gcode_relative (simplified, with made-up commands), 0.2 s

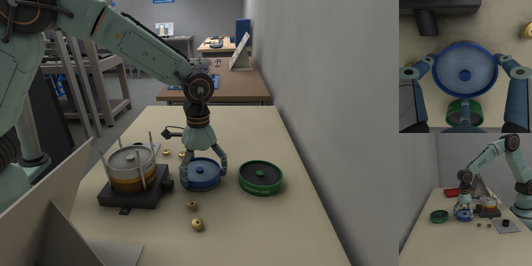R 472 92 31, -1 -1 -100, 59 80 -1, 113, tips 0 -65 148, 56 31 147, -56 32 147. Base. Camera 500 -430 431, -4 88 -47, 100 2 -5

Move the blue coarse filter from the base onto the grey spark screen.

G91 G1 X0.1 Y-0.2 Z-2.9 A0.0 B0.0 C0.0 S98.5
